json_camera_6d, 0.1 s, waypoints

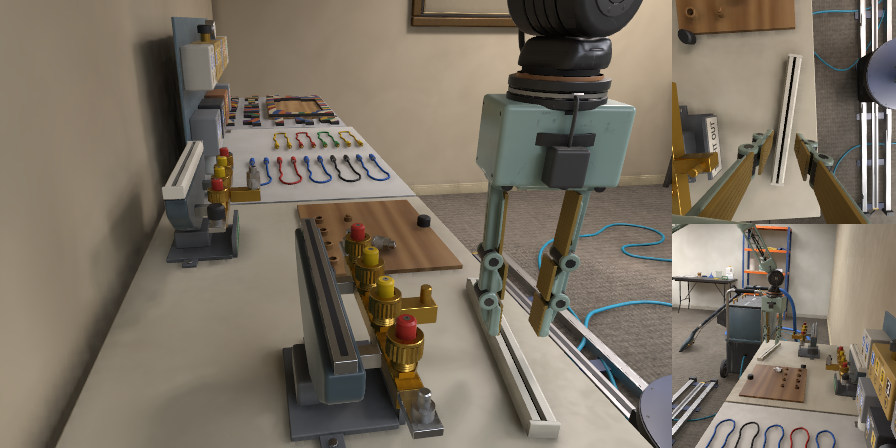R 210 101 555, 0 92 39, 100 2 -3, 43. Base. Camera 379, 1 -92 -39
{"arm": {"position": [0.210, 0.101, 0.555], "rotation": [0.039, -0.388, 0.921, 0.999, 0.018, -0.034], "gripper": 0.043}, "base": [0.000, 0.000, 0.000]}

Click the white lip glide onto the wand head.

{"arm": {"position": [0.210, 0.129, 0.565], "rotation": [0.042, -0.391, 0.919, 0.999, 0.021, -0.037], "gripper": 0.043}, "base": [0.000, -0.001, 0.000]}
